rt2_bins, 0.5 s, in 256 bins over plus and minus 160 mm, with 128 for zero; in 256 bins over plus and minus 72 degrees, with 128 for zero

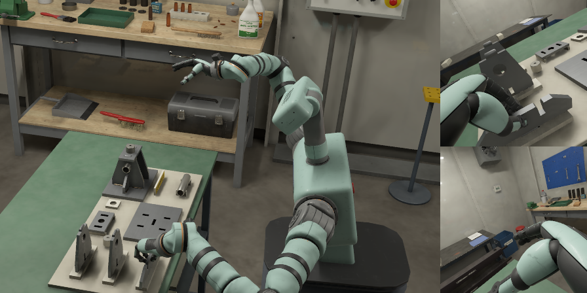R 531 -265 403, 85 32 -41, 40 -91 11, 81, tips 13 -10 103, 18 89 104, 3 90 105. L 530 257 74, 6 -39 -92, -100 4 -9, 3, tips 12 -29 104, 17 -44 106, 3 -45 106. Base. Camera 269 1644 1241, 5 -87 -49, -99 -9 6

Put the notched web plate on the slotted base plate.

0 128 128 128 128 128 128 0 128 128 128 128 128 128 128 128 128 134 70 153 128 128 127 255 128 128 128 128 128 128 128 128 128 128 128 128
